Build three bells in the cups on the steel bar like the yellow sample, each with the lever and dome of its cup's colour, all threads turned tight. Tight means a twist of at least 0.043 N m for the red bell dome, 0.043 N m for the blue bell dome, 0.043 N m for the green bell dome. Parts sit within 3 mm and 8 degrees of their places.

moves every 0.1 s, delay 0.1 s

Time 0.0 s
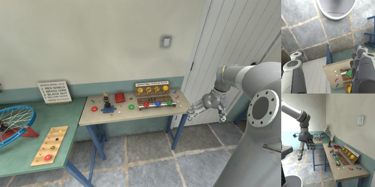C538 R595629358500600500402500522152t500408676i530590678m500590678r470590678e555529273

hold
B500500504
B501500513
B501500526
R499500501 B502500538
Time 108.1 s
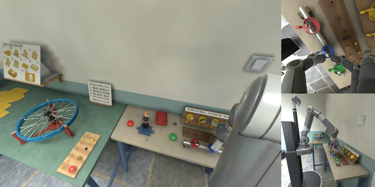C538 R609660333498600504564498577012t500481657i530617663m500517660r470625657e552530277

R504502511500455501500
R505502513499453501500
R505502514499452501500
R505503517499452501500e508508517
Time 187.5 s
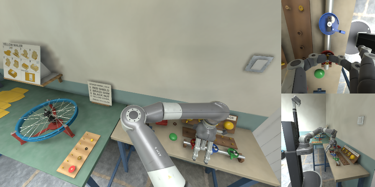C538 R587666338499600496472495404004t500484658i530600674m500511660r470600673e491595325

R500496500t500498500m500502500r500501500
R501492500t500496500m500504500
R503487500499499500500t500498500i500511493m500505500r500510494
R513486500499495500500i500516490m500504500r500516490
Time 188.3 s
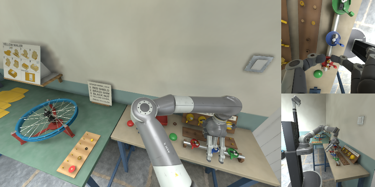C538 R604659338499600494493494400012t500481658i530621660m500517660r470622659e507583329

R559499503499479500500
R559503503500479499500i500501499e553494512
R558506503500479499500i500504497
R555509503500480498500
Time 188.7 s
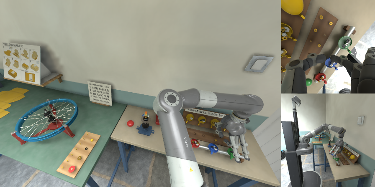C538 R627659339501600492521492403012t500481658i530622660m500517660r470625657e526579333

R550511503500481498500i500502498
R539515502500485499500
R527518502500490499500
R514517501500495498500
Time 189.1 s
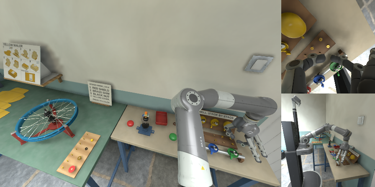C538 R646665340503600492545491411012t500481658i530625656m500517660r470625657e546580335

R504513501
R500508500
R500504500
hold
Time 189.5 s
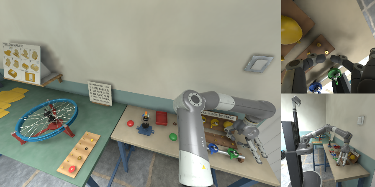C538 R649670340504600492548491413012t500481658i530625657m500517660r470625657e549583337

hold
hold
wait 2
R499506499
R499511499
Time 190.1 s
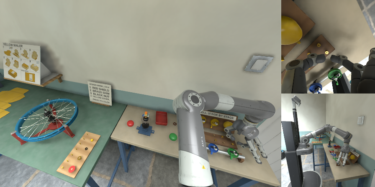C538 R649671340505600492547491412012t500481658i530625657m500517660r470625657e549583337

R500514500e502509504
R500513500501499501500e502510504
R500510500e501508503
R500506500500500500500e500503501
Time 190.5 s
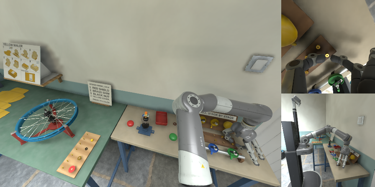C538 R649676340504600492548492413012t500481658i530625657m500517660r470625657e549586338

R500503500
R500501500
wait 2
Rt500505500m500495500
hold
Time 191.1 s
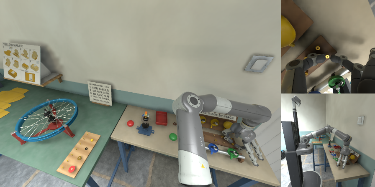C538 R649677340504600492548491413012t500481658i530625657m500517660r470625657e550587338

Rt500505500m500495500
Rt500499500m500495500
Rt500500499m500499499
Rt500502498i500497503m500496497r500498501
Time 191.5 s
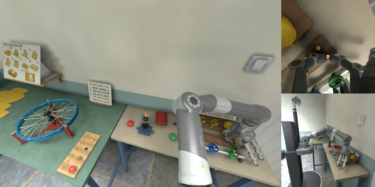C538 R649677340504600492548491413005t500483659i530625657m500512661r470625657e550587338

Rt500504498i500493506m500496497r500494505
Ri500493506r500493506
R500496500i500492506r500492506
R500488500i500492506r500492506
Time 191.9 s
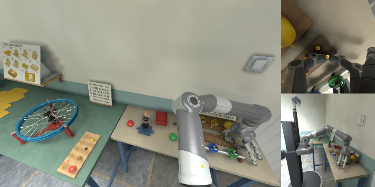C538 R649677340504600492548491413005t500484658i530619662m500512660r470619662e550587338

R495478499500503500500i500492506r500492506
R487469497501507500500i500492505r500492505
R475467495501513500500i500493504r500493505
R462469493501520501500i500495503r500495503
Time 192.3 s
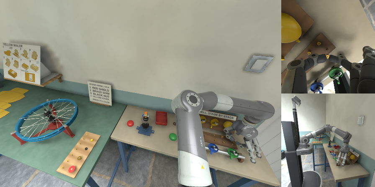C538 R645666339504600493541492409005t500484658i530608669m500512660r470608670e543580336

R453477491501525501500i500494503r500496502e457496495
R449485490501527501500i500494503r500498501e453503496
R448492490500527501500r500498501e453509496
R451498490500525501500r500497501
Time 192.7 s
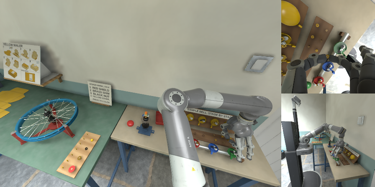C538 R624657336501600495505495400005t500484658i530601673m500512660r470604672e522580333

R458504491500522501500
R467508493500518502500
R478511495500512502500
R490512498500505501500
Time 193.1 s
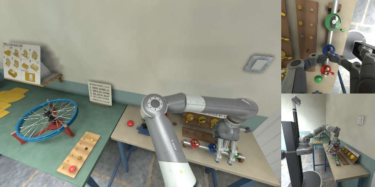C538 R608659332499600496475496403005t500484658i530601673m500512660r470601673e509586332

R497510500
R500506500
hold
hold
